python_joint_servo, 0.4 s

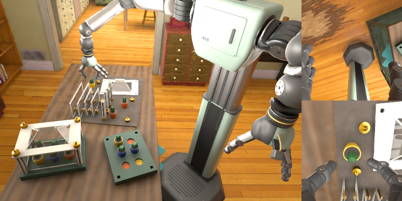R joints 86 78 -123 69 -55 12 -56, 391 -670 95, 0 0 -100, -77 64 0, 54, tips 0 -36 145, 23 102 129, 0 35 147, -23 102 130. L joints 144 60 -139 116 -80 22 -110, 448 381 378, -1 0 -100, 40 -92 0, 126, tips 0 76 145, 23 -74 147, 0 -74 147, -23 -74 147. Torso joints 923. Base. Camera 931 440 847, -56 -56 -61, -74 67 6
right.servo_j([1.508, 1.365, -2.141, 1.203, -0.964, 0.205, -0.976])
right.gripper.move(0.054)
right.move_thumb(0.000, -0.036, 0.145)
right.move_index(0.023, 0.102, 0.129)
right.move_middle(0.000, 0.035, 0.147)
right.move_ring(-0.023, 0.102, 0.130)
left.servo_j([2.515, 1.056, -2.431, 2.017, -1.403, 0.377, -1.925])
left.gripper.move(0.126)
left.move_thumb(0.000, 0.076, 0.145)
left.move_index(0.023, -0.074, 0.147)
left.move_middle(0.000, -0.074, 0.147)
left.move_ring(-0.023, -0.074, 0.147)
torso.move(0.923)
base.move(0.000, 0.000, 0.000)

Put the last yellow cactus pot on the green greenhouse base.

right.servo_j([1.391, 1.306, -2.150, 1.141, -0.846, 0.247, -0.938])
right.gripper.move(0.053)
right.move_middle(0.000, 0.034, 0.147)
right.move_ring(-0.023, 0.101, 0.130)
